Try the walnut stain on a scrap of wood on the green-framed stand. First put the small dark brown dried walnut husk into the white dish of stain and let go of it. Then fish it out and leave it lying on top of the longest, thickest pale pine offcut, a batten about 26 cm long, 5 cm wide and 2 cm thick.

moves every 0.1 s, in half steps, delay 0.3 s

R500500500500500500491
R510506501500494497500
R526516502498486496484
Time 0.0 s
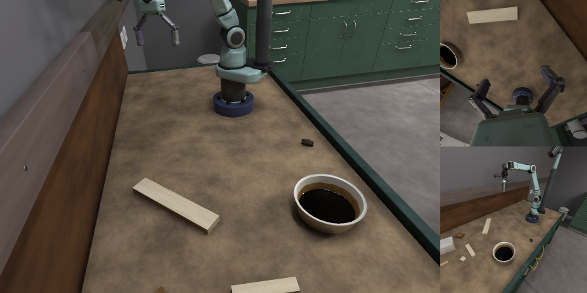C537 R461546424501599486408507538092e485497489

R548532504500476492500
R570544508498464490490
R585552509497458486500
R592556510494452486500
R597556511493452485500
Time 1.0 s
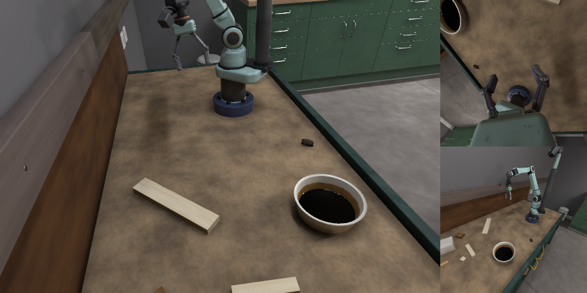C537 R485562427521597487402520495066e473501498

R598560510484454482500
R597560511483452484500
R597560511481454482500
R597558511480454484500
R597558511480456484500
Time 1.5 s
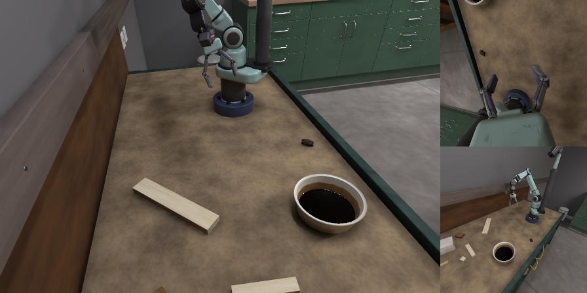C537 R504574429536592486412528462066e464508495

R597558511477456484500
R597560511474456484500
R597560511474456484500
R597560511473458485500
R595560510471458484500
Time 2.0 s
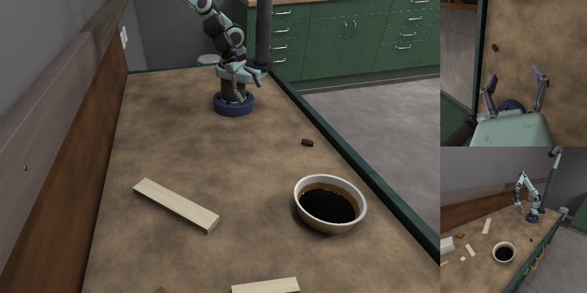C537 R522584431548587487429530436066e460513488

R592562510471460484500
R592564510470460482500e505582408
R589568507468462484500e509592406
R588572506466462484500
R581576505466466484500
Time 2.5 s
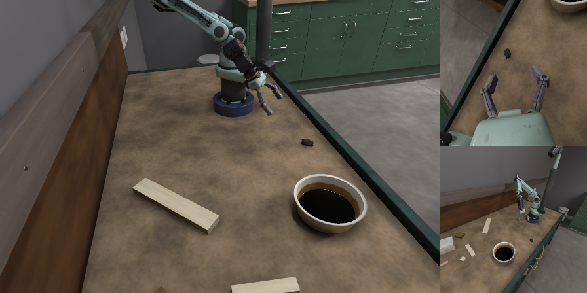C537 R540596433561578487455522414066e459524472

R574582504467468485500
R558580503473474488500
R544574500
R525554499
R514532500
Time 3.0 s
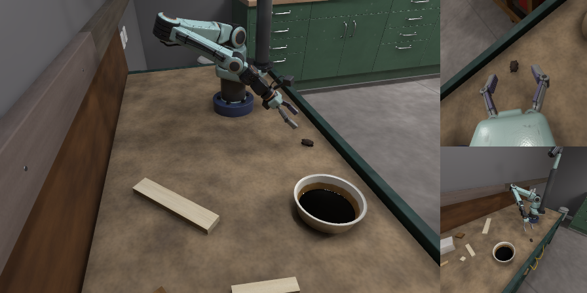C537 R558612435574567488481503402066e463547452

R506514500
hold
hold
hold
R510516504
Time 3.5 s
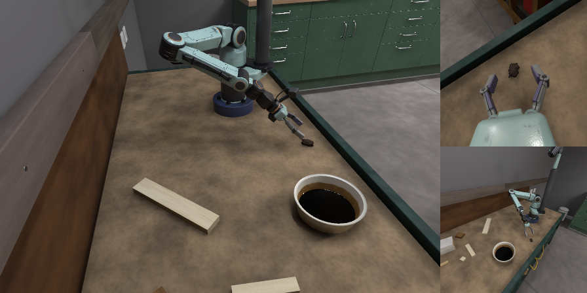C537 R562620435575565488484500401066e465555449

R521532506
R533550509
R536556506e530560474
R531552505e528556479
R523542502e521544487
R514526500e513528493
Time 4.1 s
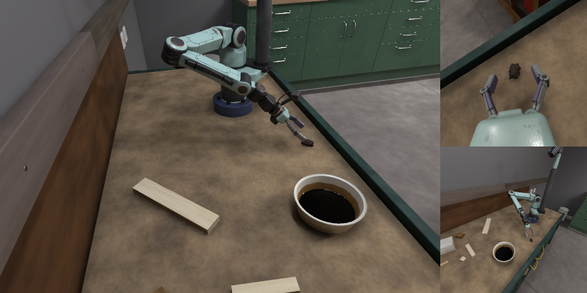C537 R564623435575565488484500401066e467559446

hold
hold
R500500500500500500460
R500500500500500500460
R500500500500500500460
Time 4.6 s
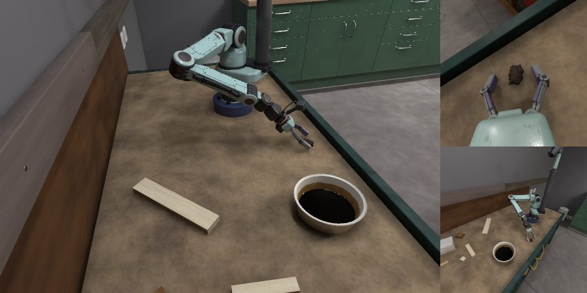C537 R569631436575565488484500401066e471567444

R500500500500500500460
R500500500500500500460
R500500500500500500467
hold
hold
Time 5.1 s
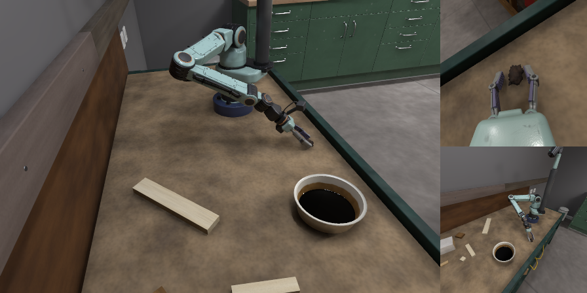C537 R569631436575565488484500401032e471567444

R500496500
R500476500
R500452500
R500436500
R500436500
R501454501
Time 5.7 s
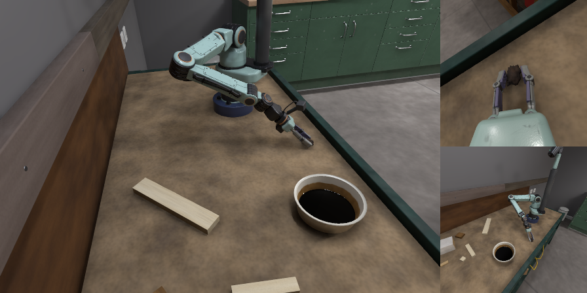C537 R569630436575565488484500401029e471566444

hold
hold
R500498500
hold
hold
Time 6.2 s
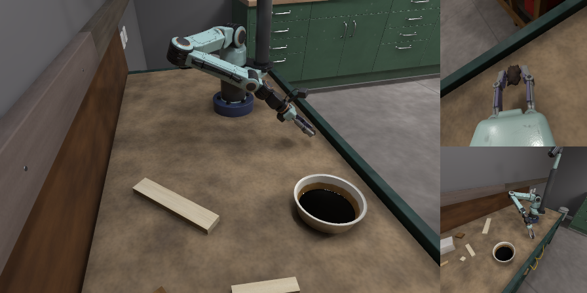C537 R569620436575565488484500401029e471557444

R498490479500506500500
R496480455500514500500
R495468421499524499500e501478501
R494460398500532497500e506476500
R492456380499540499500e511474497
R491456370500542500500
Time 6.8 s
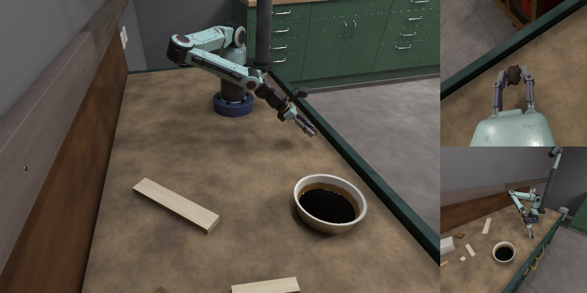C537 R568618431574565484478500402029e471554444

R491460364500544503500
R491466362502544504500
R491472362503546506500
R489480360504546507500
R489488360507546510500
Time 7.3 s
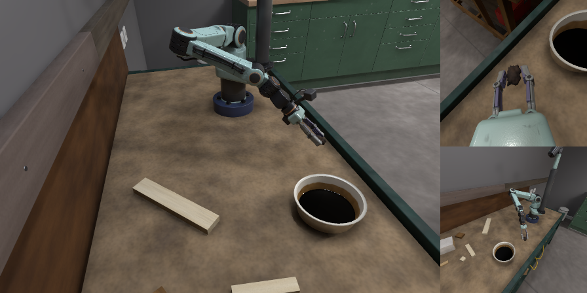C537 R567610406567566465453500412029e476549442

R488496359509546511500
R491510362512546514500
R491528367512544514500
R494558384512538511500
R495584407510530510500
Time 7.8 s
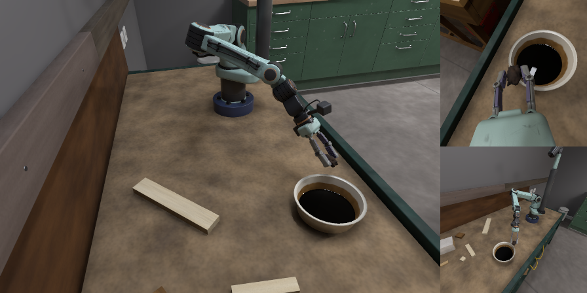C537 R565607378549571450428501430029e490547437

R498596438509518508500
R500594465506510505500
R502578483504504504500
R501560493
R503536497
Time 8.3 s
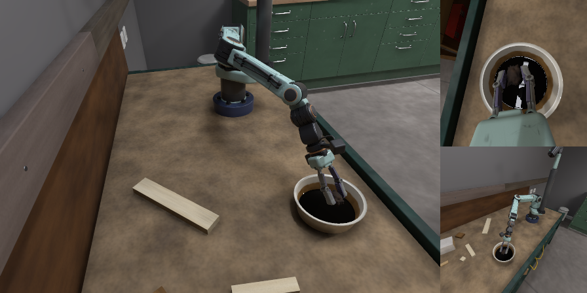C537 R565621360534578447416500445029e507557432

hold
R500506500
hold
hold
hold
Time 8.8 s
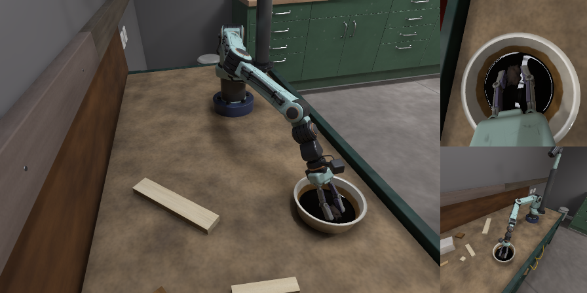C537 R565629359533579448416500446029e511562432

R500500500500500500526
hold
hold
hold
hold
hold
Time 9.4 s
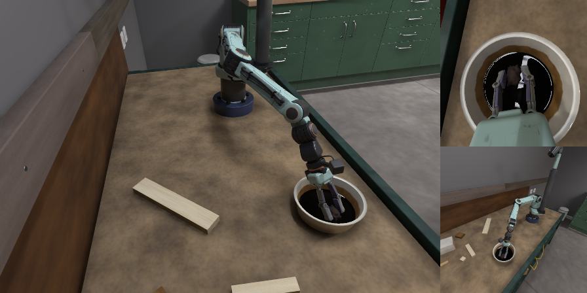C537 R565629359533579448416500446034e510562432

R500498500
R499484501
R497466506
R495444509
R495432511
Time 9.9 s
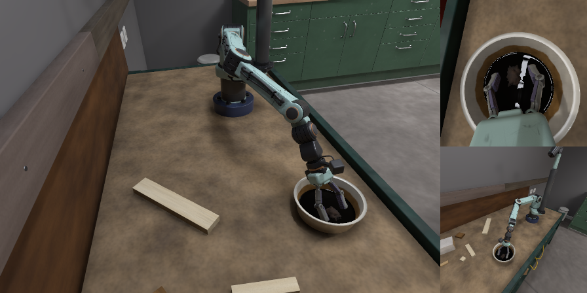C537 R565629359533579448416500446055e510562432

R493434510
R495446509
R497466506
hold
hold
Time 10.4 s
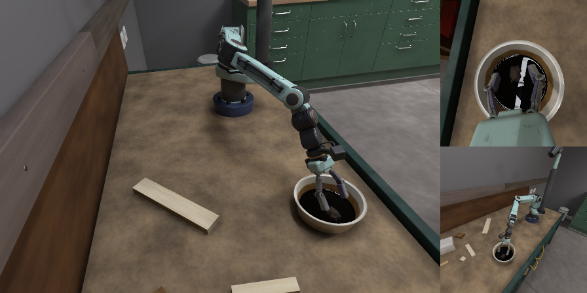C537 R564618361533579448416500446055e507554433

hold
hold
R504516498500508500500
R507536498500516500500
R511560497500522500500
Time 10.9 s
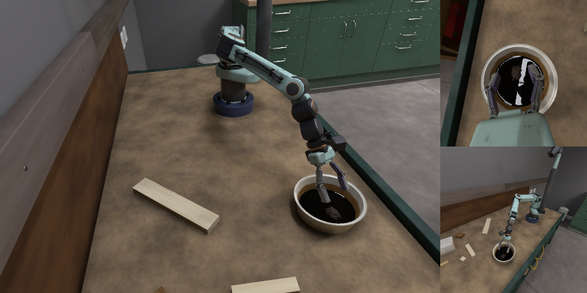C537 R564615361533579448416500446055e506553433

R510574495500524500500
R508570494
R505558494500510500500
hold
R501518499
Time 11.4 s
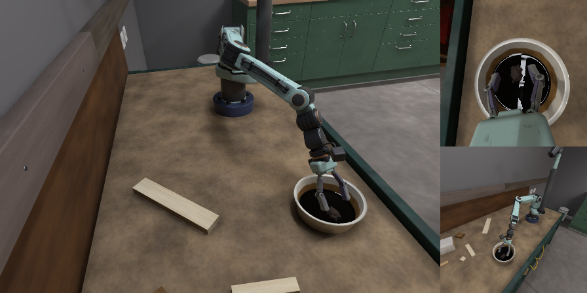C537 R566625361527579444410500457056e511559432

hold
R500502500500500500460
R500500500500500500460
R500500500500500500460
R500500500500500500460
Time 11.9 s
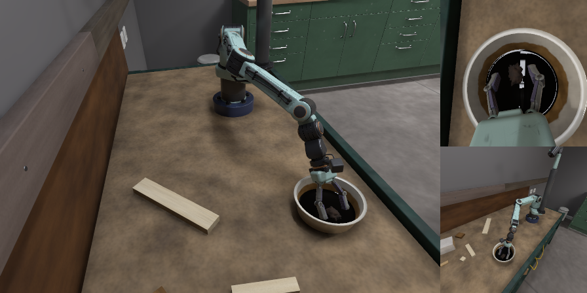C537 R566630360526579444409500458056e513562432

R500500500500500500469
hold
R500498500
R500482500
R500460500
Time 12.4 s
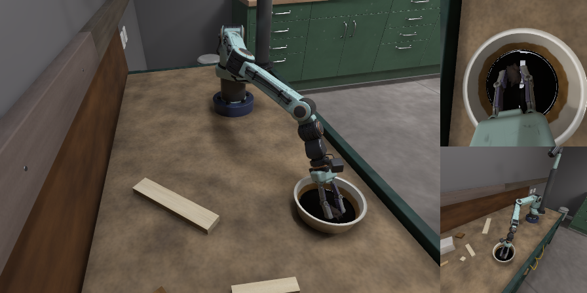C537 R566630360526579444409500458026e513562432

R500432500e490464502
R500416500
R500418500
R500434500
R500458500
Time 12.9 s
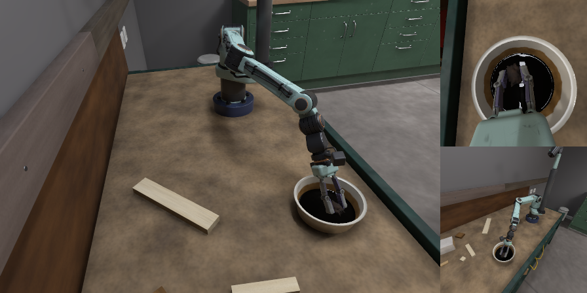C537 R566621360526579444409500458026e511558432

hold
hold
hold
hold
R476498502497500500500
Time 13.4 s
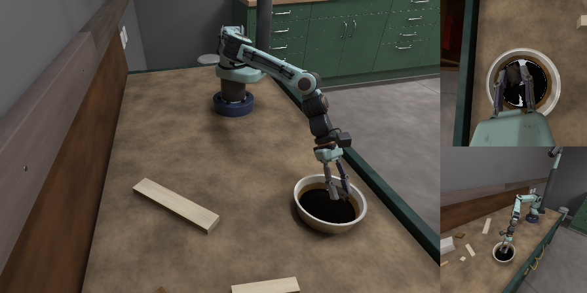C537 R566613360526579444409500458026e511553433

R448494506494500497500
R408490512489500495500
R382488517484500493500
R363488522483500492500
R356490524483500492500
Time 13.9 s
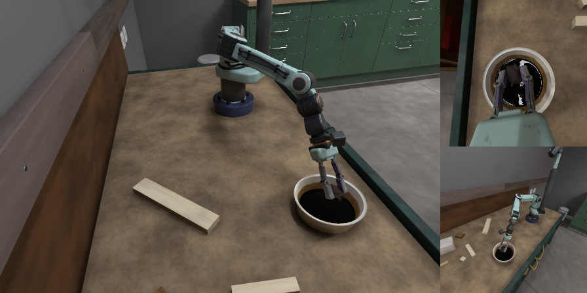C537 R560612361527577442409500458026e503551433

R354490524486500492500
R351492524487500493500e372500569
R351494524487500493500
R351496524489500495500
R351500524490500496500
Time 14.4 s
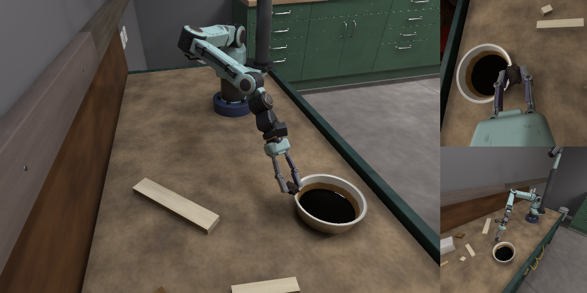C537 R532610365530569434409500458026e475549443

R349500523
R349504523496500499500
R351504521496500499500
R351506524
R352510522
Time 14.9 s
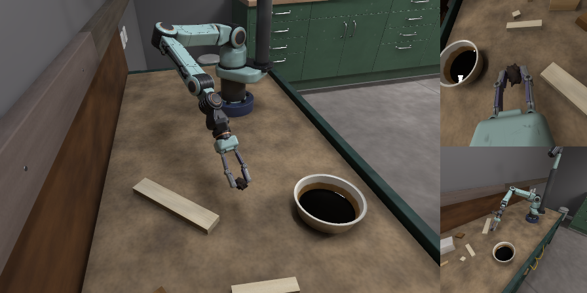C537 R503609369532564430409500458026e457549458

R353522521499500499500
R362538518
R393558511
R428572503
R463570498
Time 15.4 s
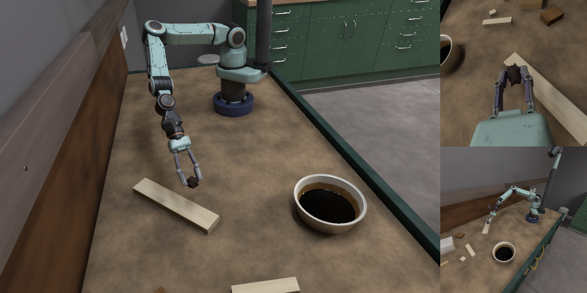C537 R474612373533562429409500458026e448552469

R486556495
R497534497
hold
R500506500
hold
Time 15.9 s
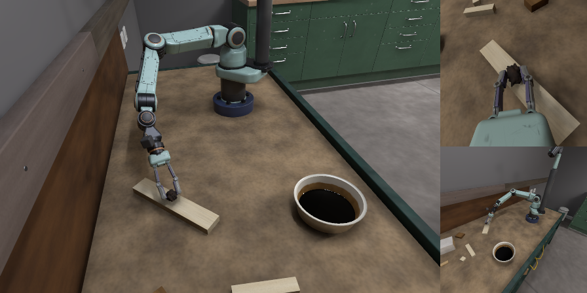C537 R464624373533562429409500458026e447561468

hold
hold
R500500500500500500530
hold
hold
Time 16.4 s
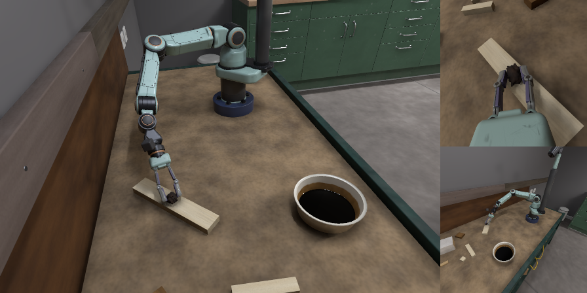C537 R464625373533562429409500458026e447561468

hold
hold
hold
R499492504
R496476510
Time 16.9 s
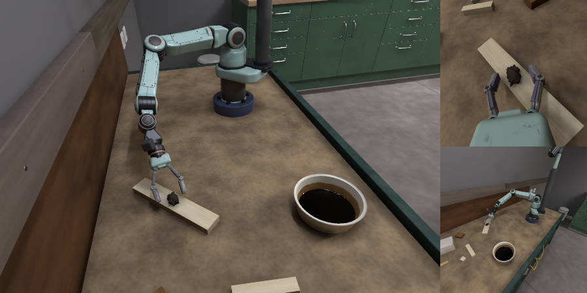C537 R464625373533562429409500458056e447561468

R491452519
R488428527
R484412534e484442549
R484406537
R484416534
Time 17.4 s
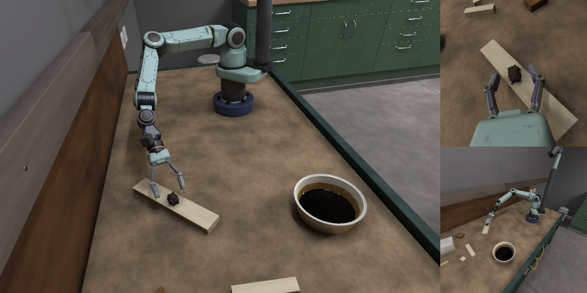C537 R463619375533562429409500458056e446557471

R488432527
R493454519
R496474510
hold
hold
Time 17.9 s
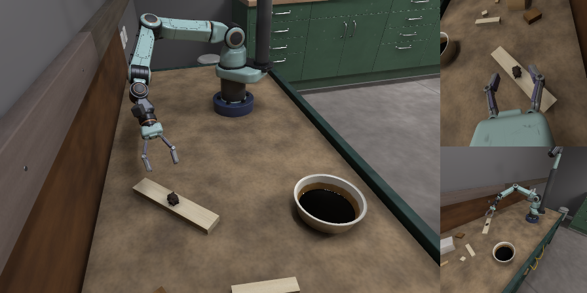C537 R460604381533562429409500458056e444546480

hold
hold
hold
hold
hold
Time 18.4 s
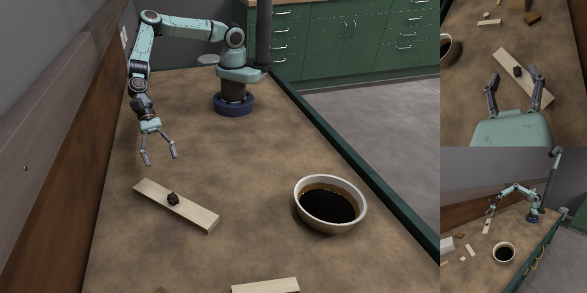C537 R460602382533562429409500458056e444546480

hold
hold
hold
hold
hold
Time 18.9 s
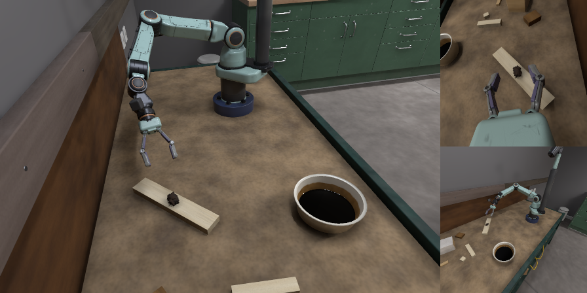C537 R460603382533562429409500458056e444546480

hold
hold
hold
hold
hold
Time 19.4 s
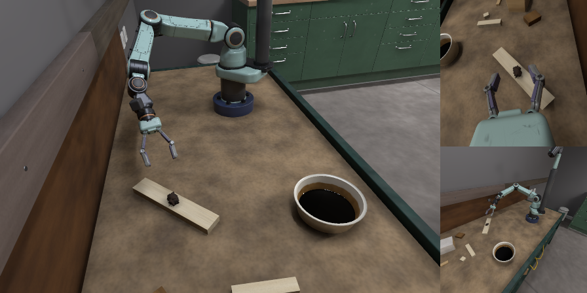C537 R460603382533562429409500458056e444546480

hold
hold
hold
hold
hold
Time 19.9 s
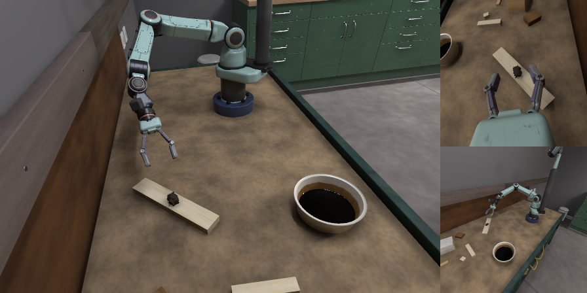C537 R460603382533562429409500458056e444546480

done
